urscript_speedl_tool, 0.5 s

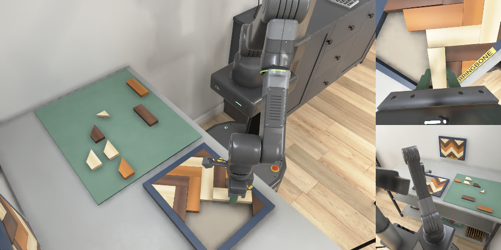R 140 808 444, 0 100 0, 8 0 100, 38. Base. Camera 855, 0 74 67, 100 0 0

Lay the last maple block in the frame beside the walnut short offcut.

speedl(in_tool([0.001, 0.004, 0.012, 0.00, 0.00, 0.00]), a=5)
rq_move(131)
set_base([0.000, 0.000, 0.000])
